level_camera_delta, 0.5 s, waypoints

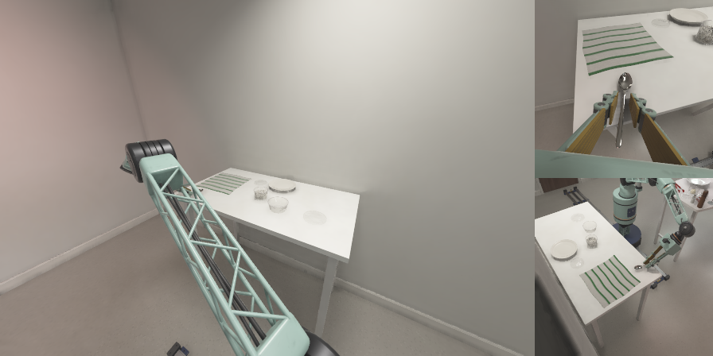R -515 534 1029, 49 71 50, 65 9 -76, 29. Base. Camera 1474, 0 39 92, 100 0 0

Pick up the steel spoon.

R500504501499500500471 B501500500
